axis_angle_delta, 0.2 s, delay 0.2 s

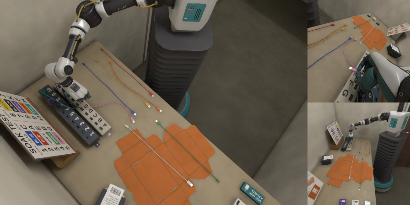R 328 -543 937, -11 1 -99, 58 81 -5, 0, tips 18 38 106, 19 52 108, 6 44 67, -10 42 59, -21 41 53. Base. Camera 848 -297 2041, -40 11 -91, 3 99 11

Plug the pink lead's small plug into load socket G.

position: -0.1 0.0 -0.1; rotation: -0.88 0.20 0.42 0.1; gripper: 0.0; thumb: 0.0 0.3 -0.1; index: 0.0 -0.3 -0.2; middle: 0.0 0.0 0.0; ring: 0.0 0.0 0.0; little: 0.1 0.0 0.0
base: 0.0 0.0 0.0
